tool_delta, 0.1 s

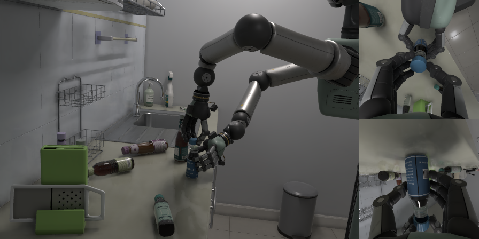R 81 438 1220, -72 41 -56, 61 -2 -79, 39, tips 0 -30 145, 23 26 146, 0 26 146, -23 23 146. L 77 351 1217, -8 100 0, 64 5 -76, 30, tips 0 23 145, 23 -17 146, 0 -24 147, -23 -18 145. Base. Camera 502, 1 22 97, 100 -6 0

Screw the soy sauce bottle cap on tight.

R500500502500504501485t500526491i500484495m500484496r500488496 L497501500504496500485t500495499i500500500m500508498r500501500
